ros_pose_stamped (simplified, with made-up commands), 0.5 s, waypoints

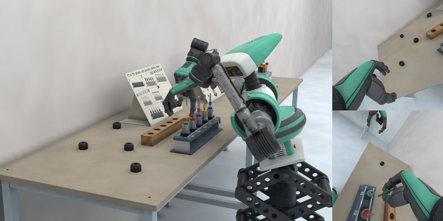R 401 50 1050, 0 -1 -100, 51 86 -1, 5, tips 15 35 124, 24 55 126, 7 55 125, -10 42 56, -22 41 51. L 361 426 1058, 0 -1 -100, -100 9 0, 60, tips 15 -9 124, 24 -84 125, 7 -84 125, -10 -41 66, -22 -39 60. Base. Camera 87 2038 1473, 19 -95 -24, -98 -20 0
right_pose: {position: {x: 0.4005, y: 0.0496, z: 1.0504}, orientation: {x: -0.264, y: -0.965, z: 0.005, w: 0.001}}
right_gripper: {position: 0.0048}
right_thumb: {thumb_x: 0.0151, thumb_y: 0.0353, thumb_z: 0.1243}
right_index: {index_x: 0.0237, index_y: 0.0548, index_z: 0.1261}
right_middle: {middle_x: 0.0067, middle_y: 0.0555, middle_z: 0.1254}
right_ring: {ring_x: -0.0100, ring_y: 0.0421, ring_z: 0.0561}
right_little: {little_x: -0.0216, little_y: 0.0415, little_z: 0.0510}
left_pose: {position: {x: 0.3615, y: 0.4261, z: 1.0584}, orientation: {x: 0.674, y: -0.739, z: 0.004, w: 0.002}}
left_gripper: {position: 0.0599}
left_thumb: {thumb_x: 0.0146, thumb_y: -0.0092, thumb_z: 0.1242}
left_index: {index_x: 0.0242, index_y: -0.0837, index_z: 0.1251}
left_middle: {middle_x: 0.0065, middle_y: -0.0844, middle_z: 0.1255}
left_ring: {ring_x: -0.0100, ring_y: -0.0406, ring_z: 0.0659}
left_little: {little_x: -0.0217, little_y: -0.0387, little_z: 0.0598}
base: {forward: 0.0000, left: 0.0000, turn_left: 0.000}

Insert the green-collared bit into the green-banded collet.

right_pose: {position: {x: 0.3986, y: 0.0706, z: 0.9920}, orientation: {x: -0.167, y: -0.986, z: -0.002, w: 0.001}}
right_gripper: {position: 0.0000}
right_thumb: {thumb_x: 0.0160, thumb_y: 0.0475, thumb_z: 0.1205}
right_index: {index_x: 0.0222, index_y: 0.0482, index_z: 0.1238}
right_middle: {middle_x: 0.0063, middle_y: 0.0498, middle_z: 0.1226}
right_ring: {ring_x: -0.0105, ring_y: 0.0417, ring_z: 0.0566}
right_little: {little_x: -0.0210, little_y: 0.0406, little_z: 0.0518}
left_pose: {position: {x: 0.3614, y: 0.4255, z: 1.0586}, orientation: {x: 0.674, y: -0.739, z: 0.004, w: 0.002}}
left_thumb: {thumb_x: 0.0146, thumb_y: -0.0095, thumb_z: 0.1241}
left_index: {index_x: 0.0242, index_y: -0.0838, index_z: 0.1251}
left_middle: {middle_x: 0.0066, middle_y: -0.0846, middle_z: 0.1255}
left_little: {little_x: -0.0214, little_y: -0.0386, little_z: 0.0598}
